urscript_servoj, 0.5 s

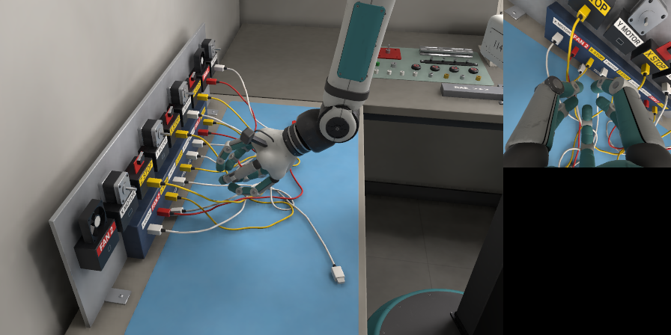R joints -1 57 115 22 -46 104, 667 -52 116, 76 -25 -60, -47 -85 -25, 30, tips 0 -23 147, 22 -7 147, 13 19 147, -13 19 146, -22 -7 146. Torso joints 896. Camera 723 708 688, -10 -80 -59, -99 14 -1
servoj([-0.0229, 0.9916, 2.0043, 0.3813, -0.7958, 1.8175])
rq_move(207)
set_thumb([0.000, -0.023, 0.147])
set_index([0.022, -0.007, 0.147])
set_middle([0.013, 0.019, 0.147])
set_ring([-0.013, 0.019, 0.146])
set_little([-0.022, -0.007, 0.146])
set_torso([0.896])

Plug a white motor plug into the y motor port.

servoj([-0.0307, 0.9911, 2.0219, 0.3825, -0.7890, 1.8297])
set_index([0.022, -0.008, 0.147])
set_middle([0.014, 0.019, 0.147])
set_ring([-0.013, 0.018, 0.146])
